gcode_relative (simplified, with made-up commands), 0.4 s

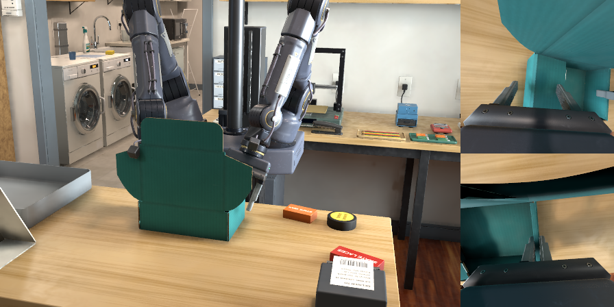R 458 -96 64, 0 -1 -100, -1 -100 1, 8. L 467 127 82, 38 -27 -89, 0 -96 29, 80. Base. Camera 1635 426 549, -93 -25 -28, -26 97 1

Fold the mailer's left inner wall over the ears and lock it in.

T1 G91 G1 X-0.1 Y-0.5 Z0.0 A0.0 B0.0 C0.0 S0.0
T2 G91 G1 X5.8 Y-6.9 Z-16.3 A9.8 B-4.4 C0.6 S41.4
